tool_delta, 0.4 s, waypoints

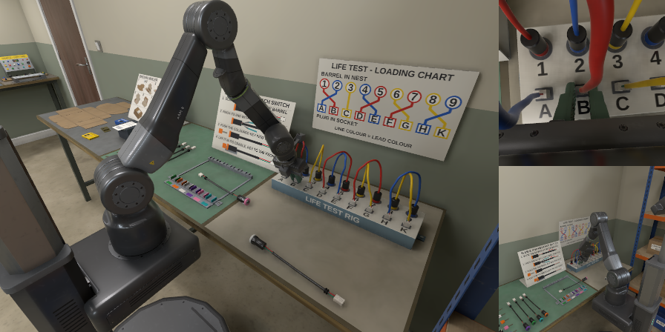R 165 542 827, 35 87 35, 75 -3 -66, 16. Base. Camera 605, -1 51 86, 100 2 0

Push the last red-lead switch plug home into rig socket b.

R500500500500500500511 B500500500
